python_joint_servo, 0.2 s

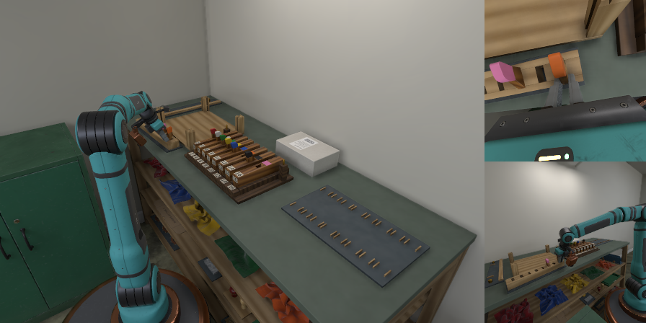R joints -65 -1 108 -23 62 -113, 390 531 920, 41 5 -91, 12 -99 0, 13. Base. Camera -12 -847 1610, 45 73 -51, 85 -53 -1
arm.servo_j([-1.139, -0.022, 1.878, -0.404, 1.086, -1.970])
arm.gripper.move(0.013)
base.move(0.000, 0.000, 0.000)

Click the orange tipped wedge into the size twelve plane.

arm.servo_j([-1.138, -0.018, 1.893, -0.416, 1.069, -1.954])
arm.gripper.move(0.000)
